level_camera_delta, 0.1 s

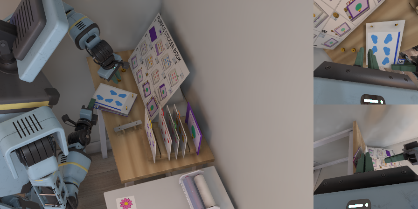R -231 1305 1211, 16 -1 99, 8 -100 -2, 2. L -126 1225 1278, 24 94 23, -51 33 -79, 13. Base. Camera 2154, 3 73 68, 100 -4 0

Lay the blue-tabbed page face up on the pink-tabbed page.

R500500499500500500515 B500500500
